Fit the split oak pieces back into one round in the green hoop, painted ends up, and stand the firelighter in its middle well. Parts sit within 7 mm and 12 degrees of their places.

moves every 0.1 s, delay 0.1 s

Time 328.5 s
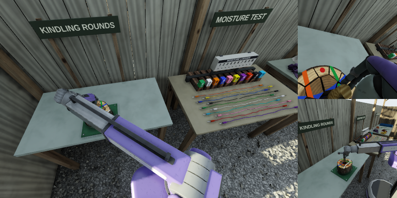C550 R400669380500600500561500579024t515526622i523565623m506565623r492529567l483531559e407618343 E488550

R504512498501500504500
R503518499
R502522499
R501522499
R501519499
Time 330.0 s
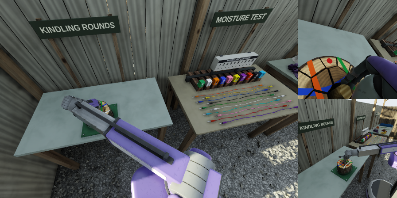C550 R400682380496600501561501579026t514524622i524566623m506566623r492529567l483531559e410629342 E488550

Ri500501500m500501500r500500499
R501499499t500497500i500503500m500503500
Rt500494500i500508500m500508500r500500503l500500502
Rt500496500r499501505l500500505
Rt501499500r499502505l500500506
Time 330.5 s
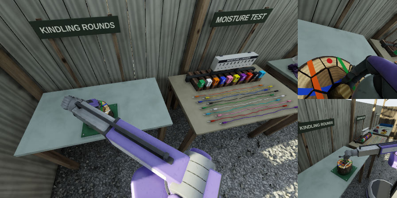C550 R400682379496600501561501579036t514520622i524572623m506572623r492529569l483531561e410629341 E488550

Rr499502505l500500505
R502495500t501500500i500502500m500502500l500500504
R502489500t500496500i500505500m500505500r500501503l500501504
R501479499t500492500i500508500m500508500r500500502
R500469498t500489500i500510500m500510500r500500502l500501502
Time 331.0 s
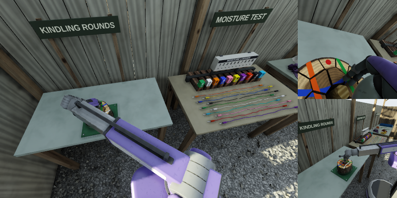C550 R400679379496600501561502579044t515518622i524578623m506578623r491532576l482531568e410628342 E488550

R498464492t500489500i500511500m500511500l500501502
R494466482t500489500i500511499m500511500l500501502
R489470470t500489500i500510498m500511500
R485472459500500499500t500489500i500510498m500511500
R482471453t500489499i500510497m500511499
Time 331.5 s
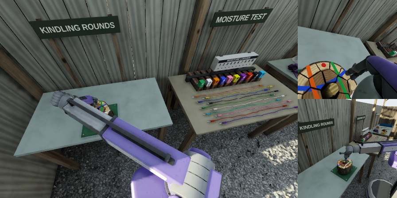C550 R397665372496600501561501579079t515501622i524594622m506595623r491531578l482532570e408616336 E488550

R481471450t500491500i500508498m500509500
R480470450499500499500t500494500m500505500
R480469449499500498500
R481470450
R481471451
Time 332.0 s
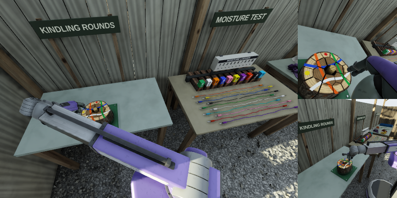C550 R388651349498600501561500579093t515490622i524603619m506605623r491532578l482532570e400605317 E488550

R484475457499500499500
R487480467
R493487480
R497493491
hold
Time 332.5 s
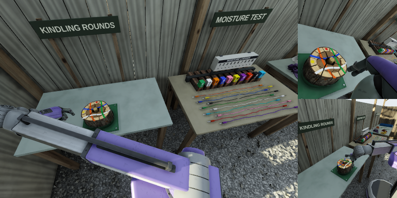C550 R382642333500600501561500579093t515490622i524604619m506605623r491532578l482532570e392596302 E488550

hold
hold
hold
hold
hold
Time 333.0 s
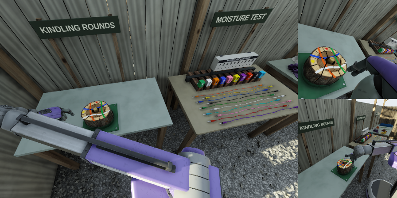C550 R381642332500600500561500579093t515490622i524604619m506605623r491532578l482532570e392595302 E488550

hold
hold
hold
hold
hold
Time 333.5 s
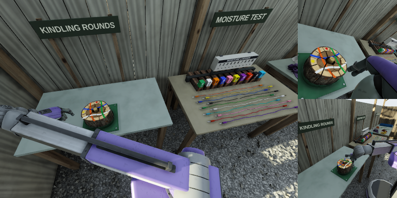C550 R381642332500600500561500579093t515490622i524604619m506605623r491532578l482532570e392595302 E488550

done
